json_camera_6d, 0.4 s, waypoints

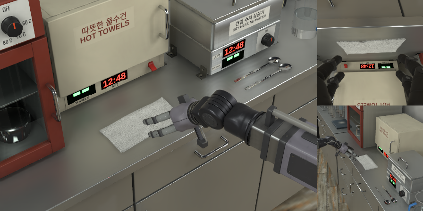R 26 35 1438, -46 10 88, -80 39 -46, 108, tips 19 -62 147, 18 62 147, -18 61 147, -18 -63 146. Camera 1908, -1 -76 -64
{"arm": {"position": [0.026, 0.035, 1.438], "rotation": [0.394, 0.914, 0.098, -0.796, 0.393, -0.461], "gripper": 0.108, "thumb": [0.019, -0.062, 0.147], "index": [0.018, 0.062, 0.147], "middle": [-0.018, 0.061, 0.147], "ring": [-0.018, -0.063, 0.146]}}

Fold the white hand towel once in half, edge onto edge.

{"done": true}
